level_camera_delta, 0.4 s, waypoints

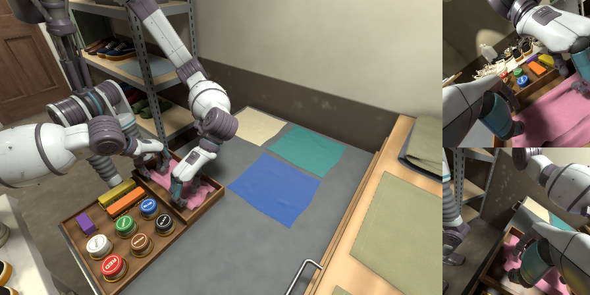R -255 559 546, -3 100 -3, 67 4 75, 32, tips 21 32 153, 30 84 154, 6 84 155. L -119 560 438, -8 99 -11, 66 13 74, 31, tips 21 -32 153, 30 -84 154, 6 -84 155. Base. Camera 606, -1 64 77, 100 2 0

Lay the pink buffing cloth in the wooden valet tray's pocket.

R500514500499500501499t501500500i500500500m500500500 L501513499500500500501t500500500i500500500m500500500 B500500500
